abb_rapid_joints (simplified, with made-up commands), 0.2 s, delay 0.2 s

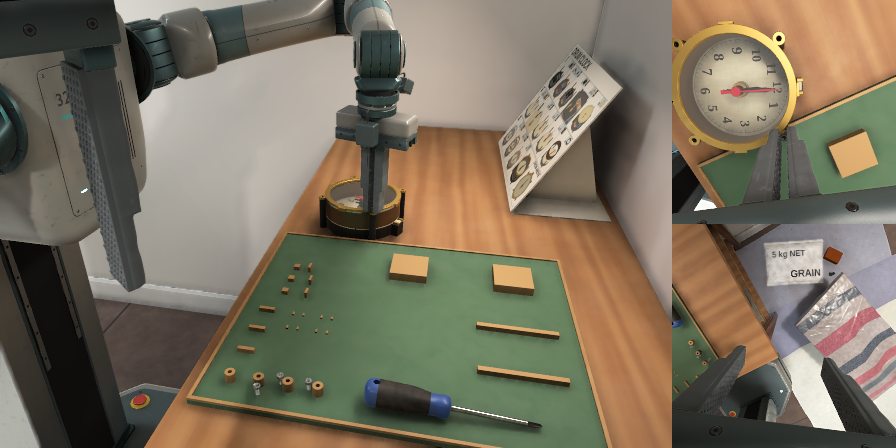R joints 150 71 -116 105 -63 115 -109, 428 -487 347, 0 0 -100, -58 -81 0, 92. L joints 101 43 -99 121 -84 84 151, 509 183 82, 0 0 -100, 96 -29 0, 8. Torso joints 617. Base. Camera 626 -665 508, -19 86 -48, 98 21 0
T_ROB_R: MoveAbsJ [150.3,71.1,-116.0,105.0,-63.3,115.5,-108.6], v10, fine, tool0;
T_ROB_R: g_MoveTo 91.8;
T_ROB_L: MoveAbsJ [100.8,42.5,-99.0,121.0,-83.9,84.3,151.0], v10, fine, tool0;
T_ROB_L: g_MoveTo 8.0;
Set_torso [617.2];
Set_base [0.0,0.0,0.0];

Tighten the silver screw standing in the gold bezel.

T_ROB_R: MoveAbsJ [150.2,71.2,-116.0,105.2,-63.4,115.3,-108.6], v10, fine, tool0;
T_ROB_L: MoveAbsJ [99.3,42.7,-97.3,120.9,-84.4,85.3,97.6], v40, fine, tool0;
T_ROB_L: g_MoveTo 0.0;
Set_torso [618.4];
Set_base [0.0,-0.1,0.0];
